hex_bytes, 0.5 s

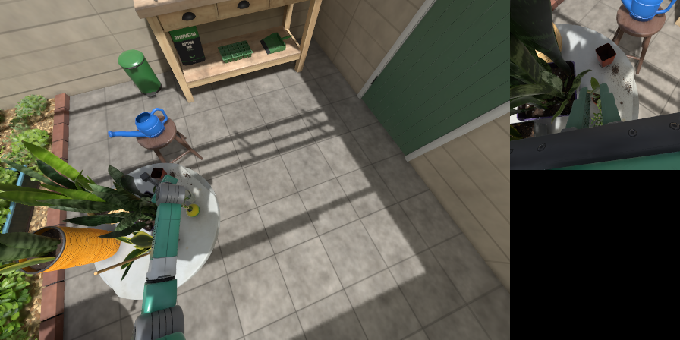R -406 710 200, -59 73 34, 39 -11 91, 16. Camera 1528, 0 93 36, 100 0 0

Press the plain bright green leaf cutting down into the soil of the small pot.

7F87FD7DC7F38257F9DD6
